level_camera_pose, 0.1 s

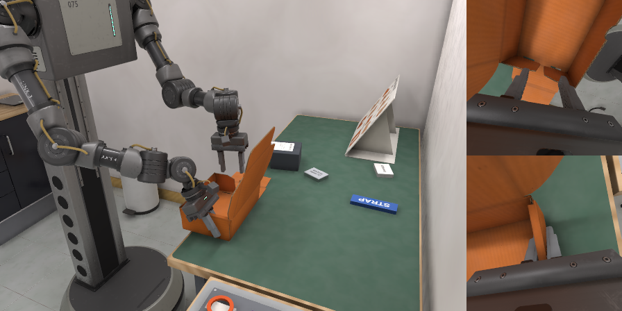R -62 633 822, 45 87 -20, -41 0 -91, 9. L -17 544 1037, 7 100 -3, -95 7 31, 55. Base. Camera 1476, -1 43 90, 100 3 0
R484658455545587480459500409009 L496636509507600497405507531055 B500500500

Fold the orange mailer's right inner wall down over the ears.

R484664455546587480459500409008 L497636519518597482402518496052
